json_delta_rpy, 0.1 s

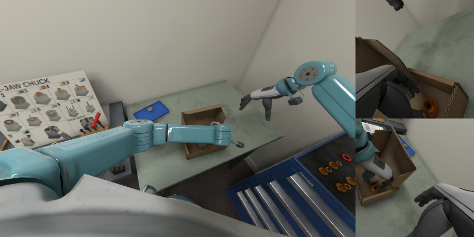R 542 -229 214, -12 -18 -98, 56 80 -21, 96, tips 15 -10 124, 21 104 125, 4 103 125. L 470 -86 58, 0 0 -100, -100 -8 0, 37, tips 15 -21 124, 21 -73 126, 4 -72 125. Base. Head 14 52. Camera 122 18 615, 60 15 -79, 24 -97 0

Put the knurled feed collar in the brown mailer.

{"left": {"position": {"x": -11.5, "y": 10.0, "z": 15.0}, "rotation": {"roll": -0.1, "pitch": -0.2, "yaw": -2.3}}}
